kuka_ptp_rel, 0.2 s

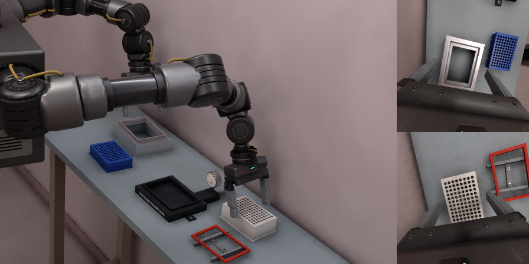R joints 99 10 -134 68 -69 9 46, 638 -292 906, 7 -36 -93, -98 -19 0, 104. L joints 92 39 -96 96 -68 11 -119, 552 210 964, 1 -33 -94, -100 -4 0, 110. Torso joints 760. Camera -226 -1411 1806, 46 76 -45, 88 -47 11

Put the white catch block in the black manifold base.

R: PTP_REL {A1 -1.49, A2 -0.36, A3 -0.19, A4 -1.30, A5 0.71, A6 -0.49, A7 -0.22}
L: PTP_REL {A1 0.01, A2 -0.07, A3 -0.01, A4 -0.07, A5 -0.01, A6 0.01, A7 0.01}
